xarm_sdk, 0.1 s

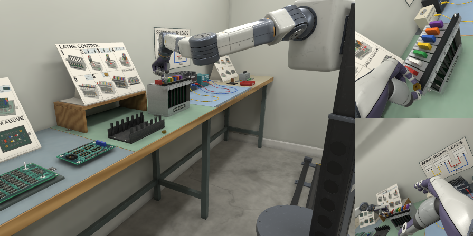R 469 -205 1233, 2 97 -23, 95 5 32, 96, tips 15 -12 123, 21 106 124, 4 106 125, -13 107 122, -28 104 102. L 600 422 1018, -1 0 -100, -97 23 1, 6, tips 17 -32 124, 15 -61 125, 7 -44 64, -10 -43 57, -22 -42 52. Base. Camera -468 1159 1216, 76 -58 -29, -61 -79 -1
right.set_servo_cartesian([469.1, -204.9, 1232.9, 125.7, -67.1, 145.3])
right.set_gripper_position(850)
right.move_thumb(14.9, -12.1, 123.1)
right.move_index(21.1, 105.7, 124.2)
right.move_middle(3.9, 106.3, 125.3)
right.move_ring(-12.5, 106.7, 121.6)
right.move_little(-28.1, 104.4, 102.2)
left.set_servo_cartesian([600.5, 422.0, 1017.7, 179.3, -0.1, -103.4])
left.set_gripper_position(55)
left.move_thumb(17.2, -31.6, 124.2)
left.move_index(15.4, -61.2, 125.4)
left.move_middle(6.6, -44.4, 63.5)
left.move_ring(-10.1, -42.7, 57.0)
left.move_little(-21.6, -41.6, 51.9)
base.move(0.0, 0.0, 0.0)

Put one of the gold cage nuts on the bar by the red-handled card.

right.set_servo_cartesian([469.5, -204.5, 1232.7, 125.7, -67.1, 145.2])
right.move_thumb(14.9, -12.0, 123.1)
left.set_servo_cartesian([602.0, 421.4, 1017.7, 180.0, -0.1, -119.9])
left.set_gripper_position(0)
left.move_thumb(16.3, -42.4, 121.2)
left.move_index(17.5, -50.5, 122.0)
left.move_middle(6.6, -45.4, 62.5)
left.move_ring(-10.1, -42.6, 56.4)
left.move_little(-21.6, -41.6, 50.9)
base.move(-0.1, 0.1, 0.0)
